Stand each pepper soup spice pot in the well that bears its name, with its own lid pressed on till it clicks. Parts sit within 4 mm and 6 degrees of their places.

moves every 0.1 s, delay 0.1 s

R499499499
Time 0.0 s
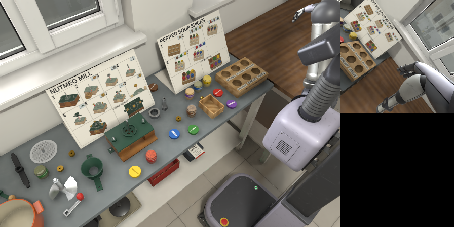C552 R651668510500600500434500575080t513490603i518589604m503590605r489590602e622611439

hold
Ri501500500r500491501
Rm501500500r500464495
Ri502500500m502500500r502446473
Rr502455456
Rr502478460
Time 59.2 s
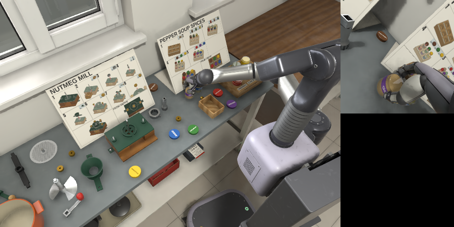C552 R524738476500600500452500588040t513513605i520566605m504565605r492534551e607673440

R515441504500502500500
R526443508500504500500t502538486i498480495m500479493r500500498
R539451511500507500500t502537487m500480493r500501498e536479496
R550465515500509500500e542487494
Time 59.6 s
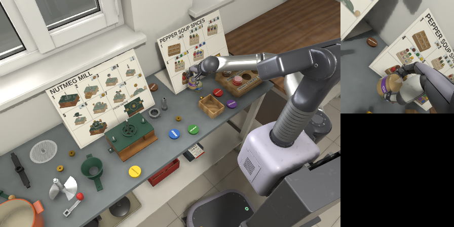C552 R530719478500600500455500589040t513513605i520566605m505565605r492534549e616663440

R558479518499511500500t502536488i498481496e545495492
R562490520499512499500r500501499e545498490
R564497520500513499500t502535488i498482496m500481494e544501488
R565499520500514499500t503535488e543504486
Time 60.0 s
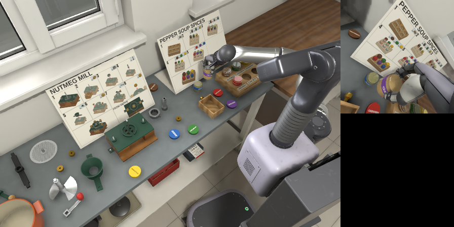C552 R550712485500600500467500594040t512513605i520565605m505565605r492535547e631662437

R564499520500514500500r499501499e539504485
R564500520500514500500
R564501520500514500500
R564505520500514499500
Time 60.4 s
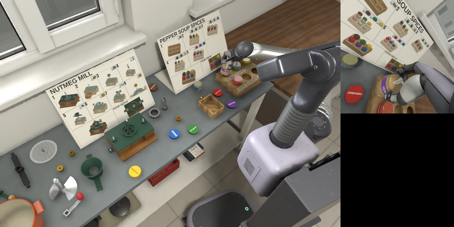C552 R573712492499600500483500599040t512513605i520566605m505565605r491536546e645664431

R563510520500513499500
R556519518500511499500
R546530515500508500500
R532534510500506500500
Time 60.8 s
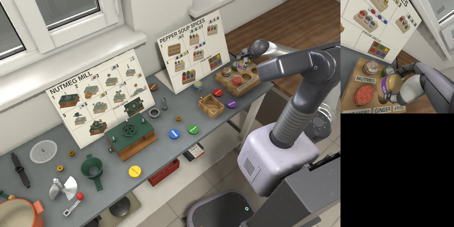C552 R594717499500600500498500600040t512513605i520566605m505565605r491536546e653666426

R518531505
R508521502
R502511500
hold
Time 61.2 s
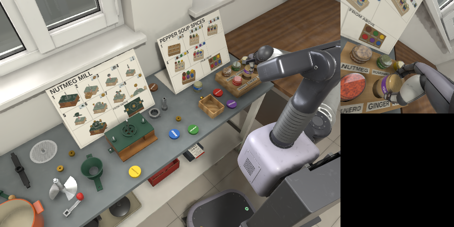C552 R601727501500600499502501600040t512513605i520566605m505565605r491536546e654668425

hold
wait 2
R499501500
R499503500
R499505500
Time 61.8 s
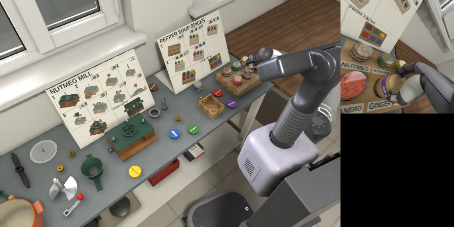C552 R601728501500600500502500600040t512513605i520566605m505565605r491536546e653668426

R499506500
R499506499
R499506499
R499506499
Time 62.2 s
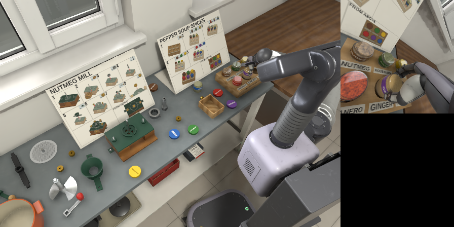C552 R601730502500600500502500600040t512513605i520566605m505565605r491536546e653669426

R499506499
R499506499
R500506499
R500505499
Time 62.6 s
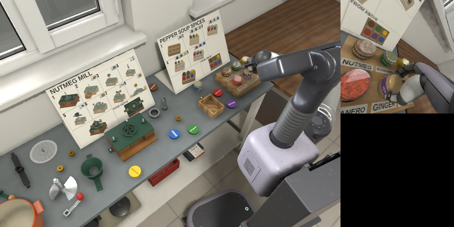C552 R601733501500600500502500600040t512513605i520566605m505565605r491536546e653670426

R500505499
R499505499e500505501
R499506499t505535488
hold
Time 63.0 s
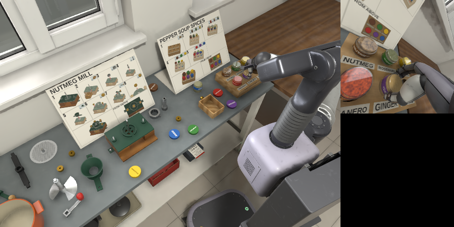C552 R601735501500600500502500600040t512513605i520566605m505565605r491536546e652671426

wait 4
R500500499
hold
hold
Rt501519497i499490499m500490498
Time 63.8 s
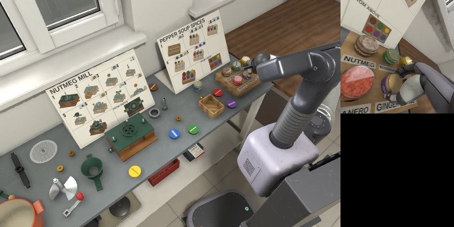C552 R601735501500600500502500600041t513512605i520566605m505566606r491536546e652671426

R500499500t499500500i500499500m500499500
Rt500498500i500501500m500501500
R499497500t500498500i500503500m500503500
R498490499t500498500i500504500m500504500
R496481498t500492499i500508500m500508500r500499502
R486470497t500488499i500513500m500513500r500499504
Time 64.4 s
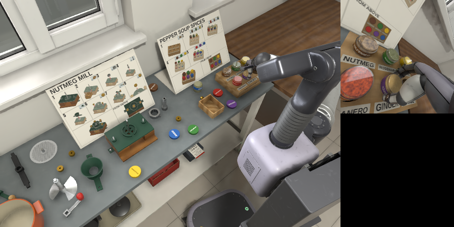C552 R601734501500600500502501600048t513509605i520569605m505569606r491536546e653670426

R473464494501499500500t500490500i500509500m500509500r500500505
R455471491500497500500t500495500r501499505
R442483488500496500500r501499504e473494517
R433493487500495499500t500501500i500499500r500499503e465498520
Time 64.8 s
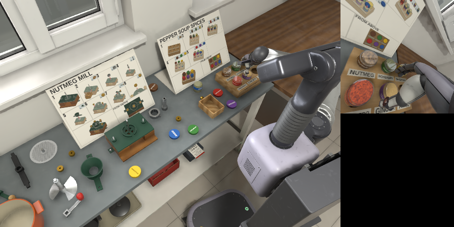C552 R590724500500600500500500600068t513498604i520580606m505579606r491535552e647667430

R430498486500494500500r500499503
R430499486500494500500
R430500486500494500500
R431502486500494500500
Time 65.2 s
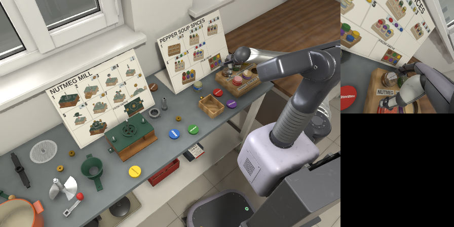C552 R566723495500600500494500600067t513499604i520579606m505579606r492534555e632666437

R432505486500494500500e447504512
R436511486501495500500e450510508
R444517488501496500500e455512504
R460521491
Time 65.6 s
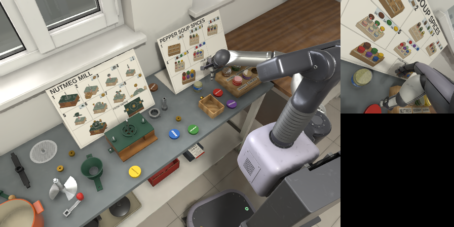C552 R543726491501600500487500599067t513499604i520579606m505579606r492534555e614668440

R477521495500498501500
R490514497
hold
hold
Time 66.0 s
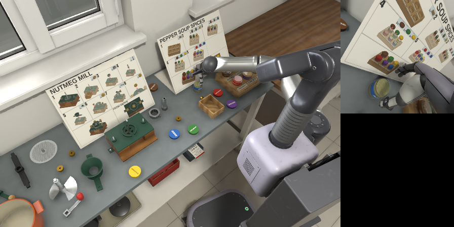C552 R535732490500600500485500599067t513499604i520579606m505579606r492534555e609671440

hold
hold
hold
R500498499
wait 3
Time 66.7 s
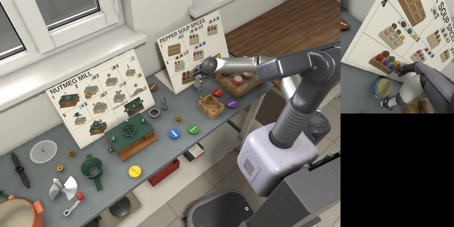C552 R535732490500600500485500599067t513499604i520579606m505579606r492534555e609671440

R500506499
R500514499
R500522498
R500524498
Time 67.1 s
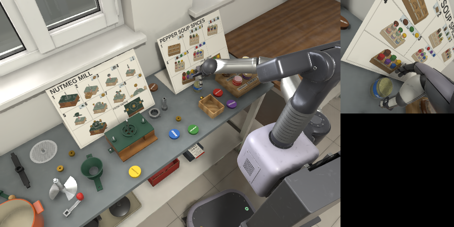C552 R535736490500600500485500599067t513499604i520579606m505579606r492534555e608673440

R500521498
R500516499
R499509499
hold
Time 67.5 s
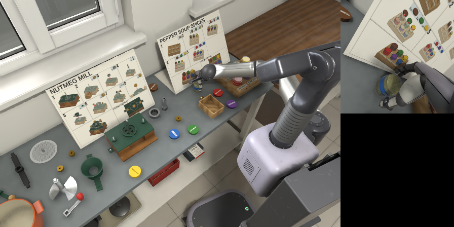C552 R535743489500600500485500599067t513499604i520579606m505579606r492534555e607676440

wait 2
Rt500505500i500497500m500497499
Rt500513500i500489500m500489499
Ri500489500m500488500
Rt500512500i500489500m500488500
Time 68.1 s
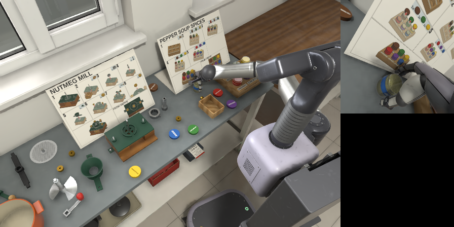C552 R535743489500600500485500599054t513506604i520572606m505573605r492534555e607676440

Rt500511500i500489500m500488500
Rt500507499i499497499m500498499
R500499499t501522495i499491498m500492497r500500498
Rt503537489i498485497m500486495
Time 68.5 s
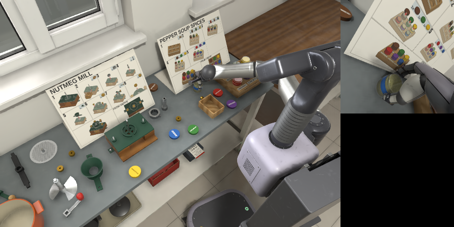C552 R535743489500600500485500599043t513511605i520566606m505566605r492534555e607676440

R500498499t504538487i498482496m500483494r500500497
R500491499t504538486i498478495m500479493
R501482499t504538486r500500498
R505468501r500500498
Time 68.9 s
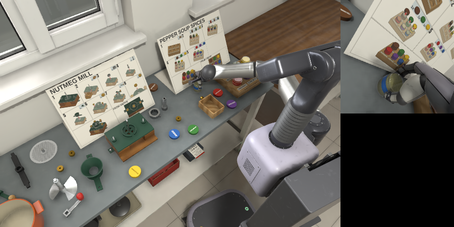C552 R535742489500600500485500599040t513514604i521567605m506566605r492534552e608675440

R510457502500501500500r500500498e515482501
R522449506e524478500
R533450508500502500500t505539485r500500498e533479498
R545458512500502499500e541482495
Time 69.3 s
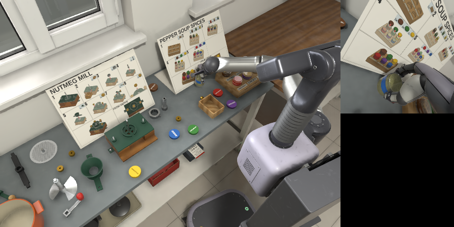C552 R540727491500600500486500599040t512513605i522566605m506566605r492534550e615668440

R553467514500503499500e543487493
R559479516500504500500t505538486i496479495r500501498e546492490
R562487517500504500500e545496488
R564494518500504500500m499480494e542501487
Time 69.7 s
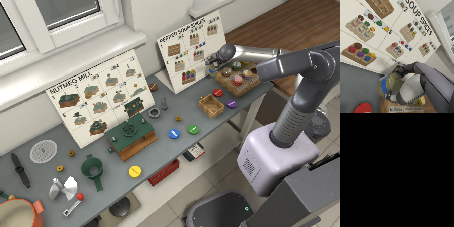C552 R559717496500600500489500599040t513513605i521566605m506566605r492534548e631664437

R564496518500504500500e540503485
R564498518500505499500t504537486m499481494r500501499
R564499517500505499500
R564499517500505499500
